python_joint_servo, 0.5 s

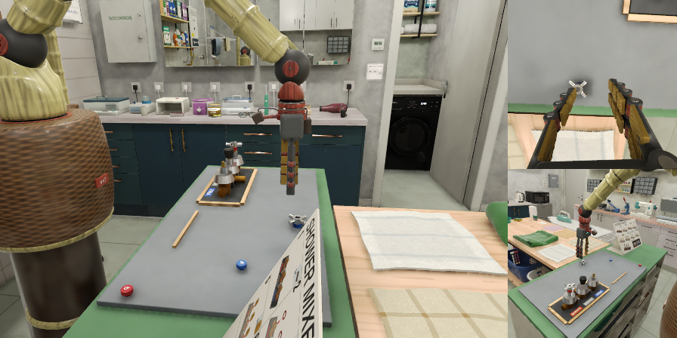R joints 3 46 23 64 0 46 -9, 750 -36 999, 0 0 -100, -9 100 0, 57. Torso joints 411. Base. Camera 778 -817 1307, -14 93 -33, 99 14 -2
arm.servo_j([0.052, 0.811, 0.398, 1.124, 0.004, 0.802, -0.149])
arm.gripper.move(0.057)
torso.move(0.411)
base.move(0.000, 0.000, 0.000)

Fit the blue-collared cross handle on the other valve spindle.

arm.servo_j([0.090, 0.937, 0.377, 1.021, -0.003, 0.791, -0.112])
